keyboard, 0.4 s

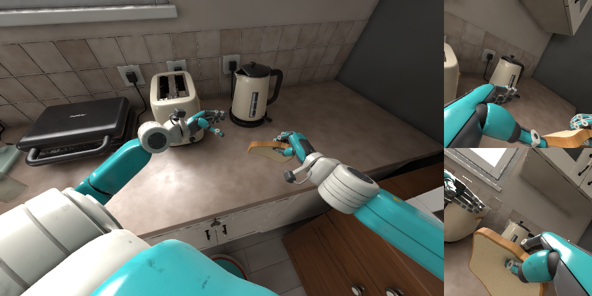R 135 279 246, -44 71 55, 5 -59 81, 3, tips 10 24 82, 14 37 83, 3 37 82, -8 32 80, -18 33 72. L 2 248 291, 97 21 -9, -9 1 -100, 63, tips 10 8 81, 14 -69 82, 3 -70 83, -8 -70 80, -19 -69 68. Camera 453, 0 76 65, 100 0 0

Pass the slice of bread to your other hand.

R> a12 r40 w28 k5 q1 j5 x2 thumb 0 1 -1 ring 0 -1 0 little 0 -1 0 L> d15 s2
